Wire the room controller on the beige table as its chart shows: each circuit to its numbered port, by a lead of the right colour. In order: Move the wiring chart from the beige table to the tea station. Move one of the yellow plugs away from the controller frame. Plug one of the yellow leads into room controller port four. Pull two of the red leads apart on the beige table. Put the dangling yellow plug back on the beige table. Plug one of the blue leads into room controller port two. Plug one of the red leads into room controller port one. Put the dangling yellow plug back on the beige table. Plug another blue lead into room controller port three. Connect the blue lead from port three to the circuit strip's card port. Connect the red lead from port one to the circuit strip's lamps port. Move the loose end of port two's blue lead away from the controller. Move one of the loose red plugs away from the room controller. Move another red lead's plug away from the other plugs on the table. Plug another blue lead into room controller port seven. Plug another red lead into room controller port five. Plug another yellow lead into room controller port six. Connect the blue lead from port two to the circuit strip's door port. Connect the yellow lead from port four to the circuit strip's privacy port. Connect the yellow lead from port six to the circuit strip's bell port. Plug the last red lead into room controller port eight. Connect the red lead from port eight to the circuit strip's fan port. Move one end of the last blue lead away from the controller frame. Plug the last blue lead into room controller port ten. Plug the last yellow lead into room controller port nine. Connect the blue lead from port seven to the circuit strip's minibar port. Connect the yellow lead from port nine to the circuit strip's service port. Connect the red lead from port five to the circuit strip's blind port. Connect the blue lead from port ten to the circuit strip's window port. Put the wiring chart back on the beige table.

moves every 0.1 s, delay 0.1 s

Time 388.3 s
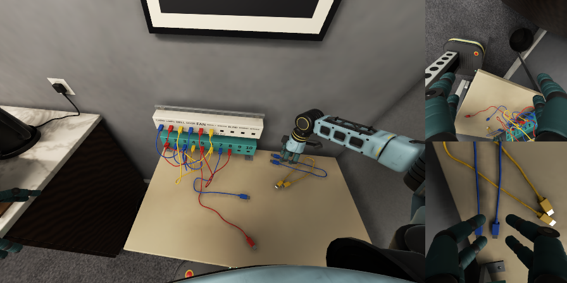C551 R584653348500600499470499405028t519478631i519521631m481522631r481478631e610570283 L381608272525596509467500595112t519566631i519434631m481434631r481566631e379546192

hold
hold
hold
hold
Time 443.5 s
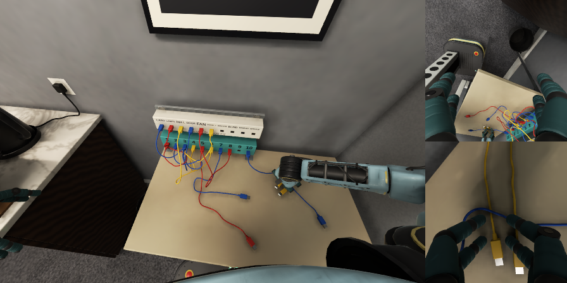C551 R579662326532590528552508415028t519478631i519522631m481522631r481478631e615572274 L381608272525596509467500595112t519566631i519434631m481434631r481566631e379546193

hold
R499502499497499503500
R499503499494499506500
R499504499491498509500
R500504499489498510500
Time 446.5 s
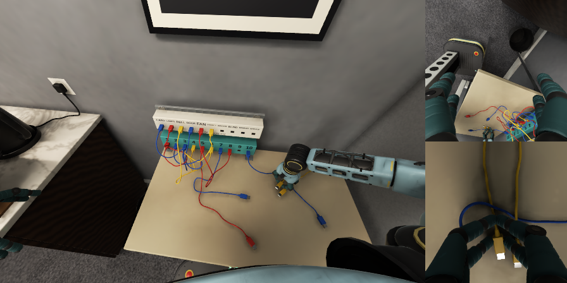C551 R578663326516598511555501416000t519495630i519506630m481517630r481490630e616570274 L381608272525596509467500595112t519566631i519434631m481434631r481566631e380546193

R501502500499500502500t500501500i500499499m500496499r500503499
R502502500497501505500t500500499
R503503500494501509500t500500499
R503504500491500512500
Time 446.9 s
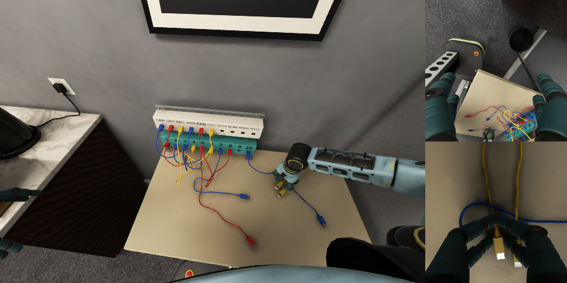C551 R578663326511599507554500416000t519494630i519507630m481518630r481489630e616570274 L381608272525596509467500595112t519566631i519434631m481434631r481566631e380546193

R503503501492500511500t500501500
R502502501495500507500t500502500
Rt500511495i500484492m500482493r500518492
Rt500520489i500470481m500468483r500531481
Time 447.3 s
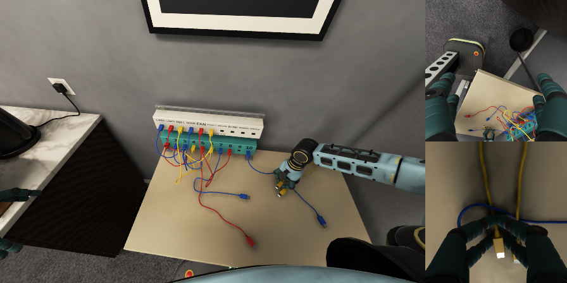C551 R578664326501600500554500416000t519495630i519507630m481517630r481490630e616569274 L381608272525596509467500595112t519566631i519434631m481434631r481566631e379546193

R501501499t500524485i500465474m500462476r500536474
Rt500523485i500466474m500462476
hold
hold
R501495499
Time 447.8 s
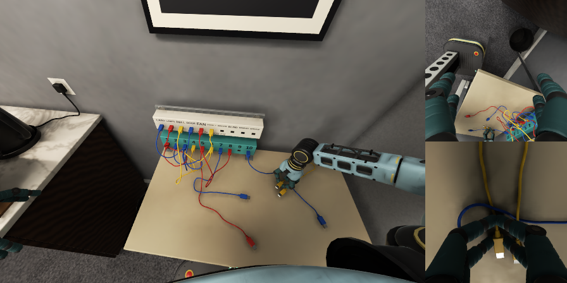C551 R578664326501600500554500416000t519496629i519505629m481516630r481491630e616569273 L381608272525596509467500595112t519566631i519434631m481434631r481566631e380546193

R501489499
R499476498500503500500
R495467496500507500500
R488469492500517500500
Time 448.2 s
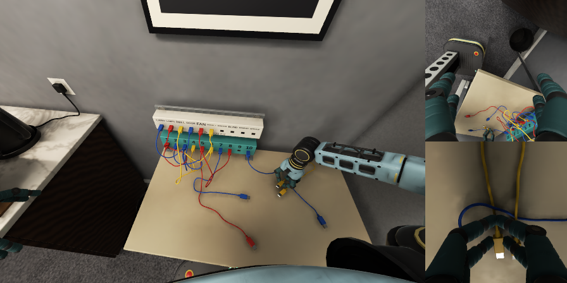C551 R578659326501600500553500415000t519496629i519505629m481516630r481491630e618566271 L381608272525596509467500595112t519566631i519434631m481434631r481566631e379546192

R480478487500526500500
R474487484500534500500
R472492482500538500500t500520487i500470477m500466479r500533477
R471493481500540501500t500514492i500477485m500473487r500526485
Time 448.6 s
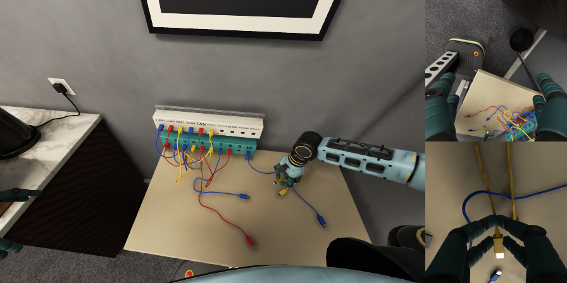C551 R571652322501600500524500403000t519496629i519505629m481516630r481491630e618566271 L381608272525596509467500595112t519566631i519434631m481434631r481566631e379546193

R470493481500540501500t500508495i500486491m500482492r500517491
R470492483500540501500t500501499i500496497m500491497r500508497e495504508
R471491487500540501500t500497500i500502500m500497499r500502499e493505511
R471487496500540501500r500503499e491506514
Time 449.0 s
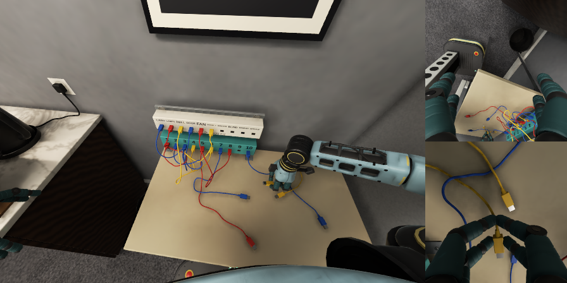C551 R560649316501600501477501403000t519494629i519506629m481517630r481489631e617567273 L381608272525596509467500595112t519566631i519434631m481434631r481566631e379546193

R471483504500540501500e489507517
R469481511500540501500t500504499i500494497m500490497r500511496
R469483513501540501500t500515492i500479487m500474488r500525486
R468489515501540502500t500523485i500468475m500462476r500536474
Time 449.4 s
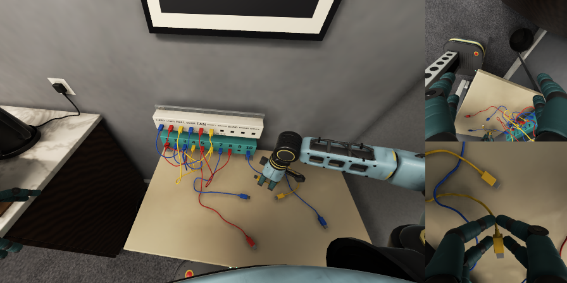C551 R550644317500600501434501425000t519494629i519506629m481517630r481489631e612570280 L381607272525596509467500595112t519566631i519434631m481434631r481566631e380546193

R468495516501540502500t500517490i500475483m500469483r500530481
R468500515501540502500t500509495i500484490m500477489r500522488
R468504515502540501500t500503499i500493496m500487495r500513494
R467508516502540500500t500496502i500503501m500497499r500504499
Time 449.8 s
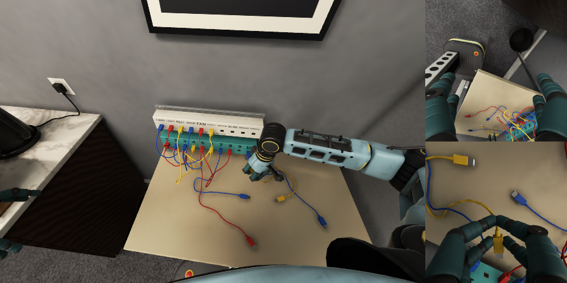C551 R539642323499600502407500464000t519495628i519505628m481516630r481490630e605575287 L381607272525596509467500595112t519566631i519434631m481434631r481566631e380546192

R469510520502539500500i500504501m500497499r500503499
R475512526502531500500t500497501
R484513530502522501500t500504498i500495497m500489496r500510495
R494511530502512501500t500515492i500479488m500474488r500525486
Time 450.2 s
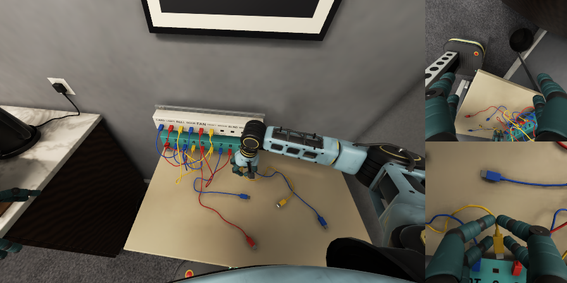C551 R529646331501600503400501505002t519491630i519509629m481518631r481489631e594581293 L381607272525596509467500595112t519566631i519434631m481434631r481566631e380546192

R500508525t500523485i500468476m500462476r500536474
R503505516501502500500t500519488i500472480m500465479r500534477
Rt500512493i500481488m500473486r500526485
Rt500506497i500490494m500482492r500518491
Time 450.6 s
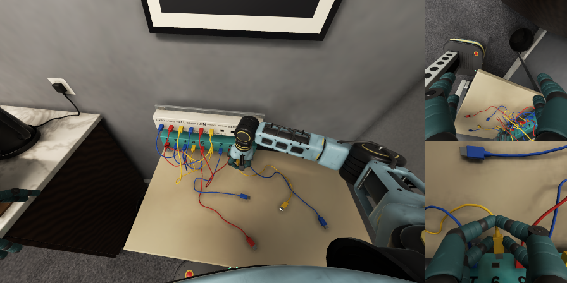C551 R528649339501600504401501513000t519495628i519505627m481516630r481490630e591582295 L381607272525596509467500595112t519566631i519434631m481434631r481566631e380546192

Rt500499500i500499499m500492497r500509496
Rt500496502i500505502m500498499r500503499
Rt500496502m500497499
Rt500498501
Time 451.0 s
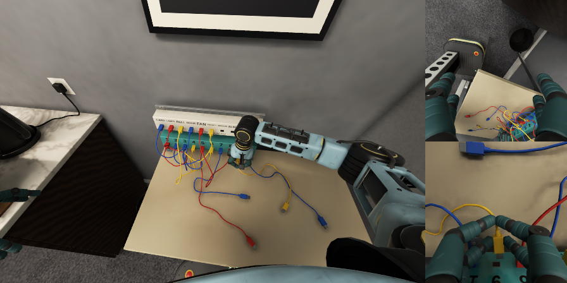C551 R528649339501600504401501513000t519492629i519507628m481518631r481489630e591582295 L381607272525596509467500595112t519566631i519434631m481434631r481566631e380546192

Rt500509496i500487494m500481493r500518492
R501499499t500520488i500472482m500468482r500531480
Rt500523485i500469476m500462475r500537473
Rt500516491i500478485m500469483r500530481
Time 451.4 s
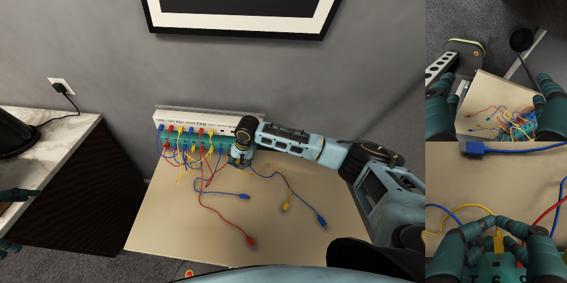C551 R528649339501600504401501513000t519495628i519504627m481516630r481490630e591582295 L381607272525596509467500595112t519566631i519434631m481434631r481566631e380546192

Rt500509496i500486492m500477490r500522488
Rt500503499i500495497m500487495r500513494
Rt500496502i500505502m500496499r500503499
Rt500496502i500506502m500497499
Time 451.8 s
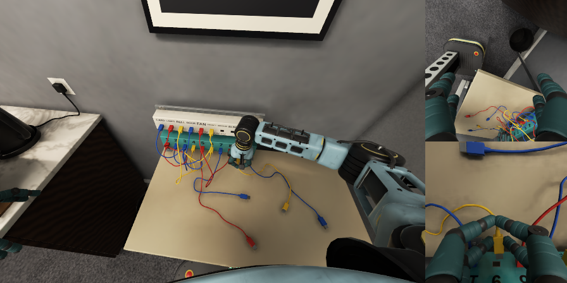C551 R528649339501600504401501513000t519494628i519505627m481517630r481490630e591582295 L381607272525596509467500595112t519566631i519434631m481434631r481566631e380546192

R502499500r500503499
R503499504498502501500t500509496i500488494m500482493r500518492
R505498509496504502500t500520488i500472482m500468482r500531480
R504499510496504501500t500522485i500468476m500462475r500537473
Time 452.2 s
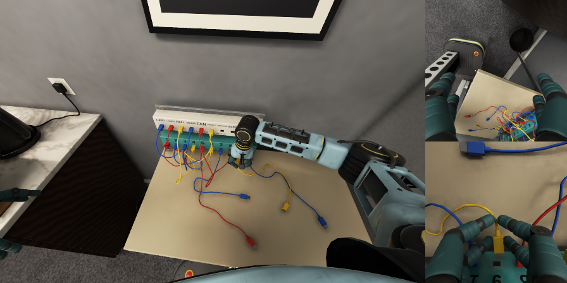C551 R528648340501600503401500514000t519494628i519506627m481517631r481490631e590582295 L381607272525596509467500595112t519566631i519434631m481434631r481566631e380546192

R503499509t500515491i500478485m500469483r500530481
R502500507t500508495i500486492m500477489r500522488
R502499506t500502499i500495498m500487495r500513494
R502499505t500496502i500505502m500497499r500503498
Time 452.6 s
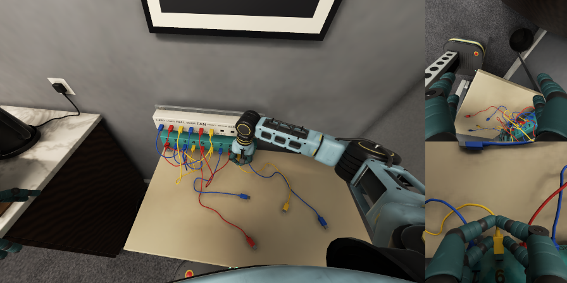C551 R529648343500600500402500517000t519494628i519505626m481516630r481490630e589582296 L381607272525596509467500595112t519566631i519434631m481434631r481566631e380546192

R502499504t500496502i500506503m500497499r500503499
Ri500505502
Rt500508496i500488494m500482493r500518492
R501500501t500520489i500473482m500468483r500532480
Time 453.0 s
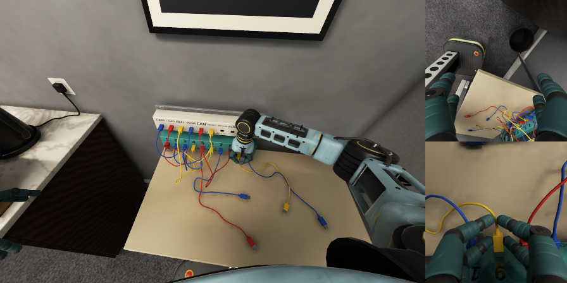C551 R530648344500600500401500517003t519490630i519509629m481517630r481489631e588582297 L381607272525596509467500595112t519566631i519434631m481434631r481566631e380546192

Rt500523485i500468476m500462476r500537473
Rt500516491i500478485m500469483r500530480
Rt499509495i500486492m500478489r500522487
Rt499503499i500495498m500487495r500513494
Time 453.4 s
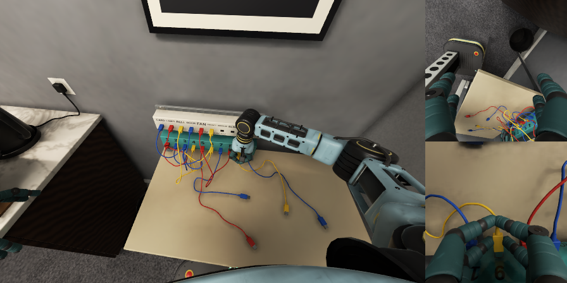C551 R529648345500600500401500517000t519495628i519504626m481516630r481490630e588582297 L381608272525596509467500595112t519566631i519434631m481434631r481566631e380546192

Rt500496502i500505502m500497499r500504498
R501499502t500496502i500506502m500498499r500503498
R502499505m500497499r500504499
R502499509t500506498i500492497m500487495r500514494
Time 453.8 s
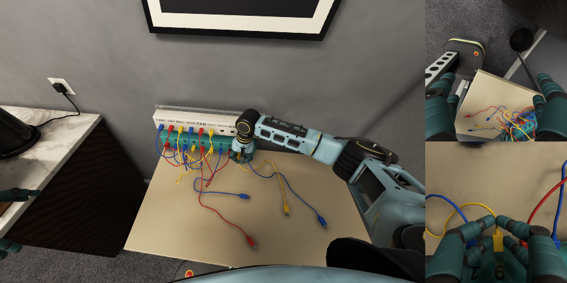C551 R529648345500600500401500517002t519491629i519509628m481517631r481489630e588582297 L381608272525596509467500595112t519566631i519434631m481434631r481566631e380546192

R503500511t500517491i500476486m500472486r500528484
R502500509t500524485i500467476m500462476r500537473
R502499508t500518489i500475482m500467480r500532478
R502499505t500511494i500483490m500475488r500525486
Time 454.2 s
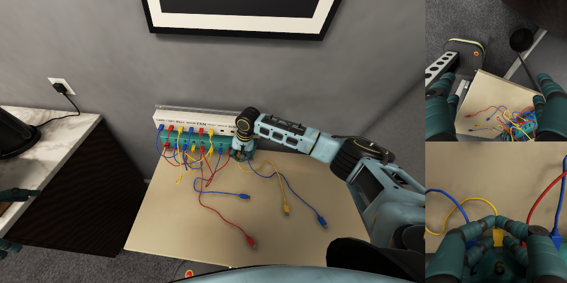C551 R530648348500600499401500517000t519495628i519504626m481516630r481490630e587582299 L381607273525596509467500595112t519566631i519434631m481434631r481566631e380546193

R502500500t500505498i500492496m500484494r500516492
R501501498t500498501i500502501m500494498r500507497
R501501496t500496502i500506502m500497499r500503499
Ri500505502m500497499
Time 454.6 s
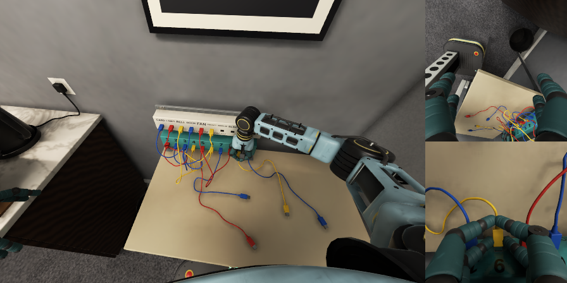C551 R530648347500600500402500517000t519492629i519506627m481517631r481489630e587582297 L381608272525596509467500595112t519566631i519434631m481434631r481566631e380546192

R501499497t500500501i500501501m500495498r500505498
Rt500512494i500483492m500479491r500521490
Rt500522487i500470480m500465480r500533478
Rt500522485i500469476m500462476r500536473
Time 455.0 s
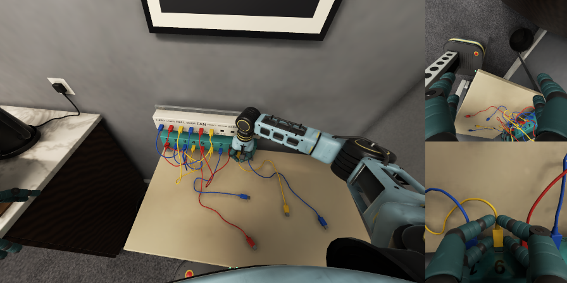C551 R530648347500600500401500517000t519494629i519505627m481517630r481490630e587582297 L381607272525596509468500595112t519566631i519434631m481434631r481566631e380546192

Rt500515491i500478485m500470484r500529482
Rt500508495i500487492m500478490r500521489
Rt500502499i500496498m500487496r500512495
Rt500496502i500506502m500497499r500502499
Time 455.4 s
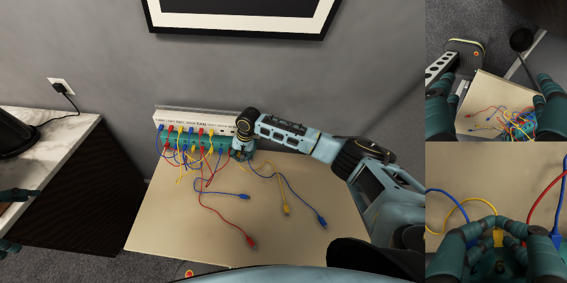C551 R530648347500600500401500517000t519494628i519505627m481516630r481490630e587582297 L381607272525596509467500595112t519566631i519434631m481434631r481566631e380546192

Rt500496502m500497499
hold
Rt500508496i500489494m500483493r500517492
Rt500519489i500473483m500469483r500530481
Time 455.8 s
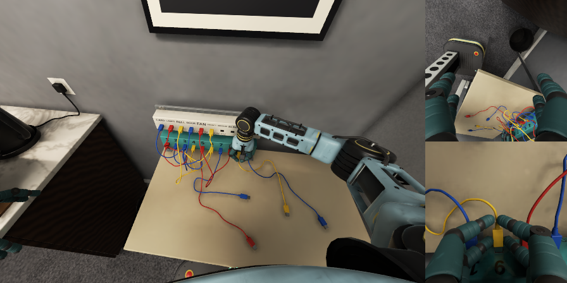C551 R530648347500600500401500517003t519490630i519509628m481517631r481489631e587582297 L381607272525596509467500595112t519566631i519434631m481434631r481566631e380546192

Rt500523485i500468476m500462475r500537473
Rt500516490i500477484m500468482r500531480
Rt500510495i500485492m500477489r500523488
Rt500504499i500494498m500486495r500514494
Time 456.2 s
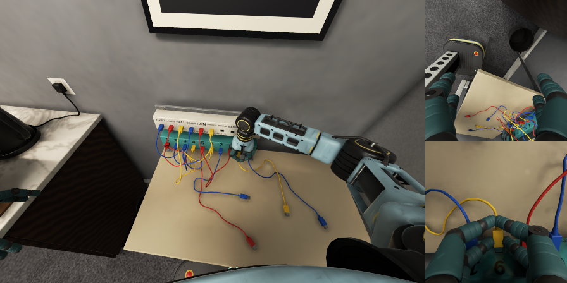C551 R530648347500600500401500517000t519494628i519504626m481516630r481490630e587582297 L381607272525596509467500595112t519566631i519434631m481434631r481566631e380546192

Rt500497502i500504502m500495499r500504499
Rt500496502i500505502m500497499r500503499
R501499497
R500500493500499501500t500505498i500494498m500488496r500512495
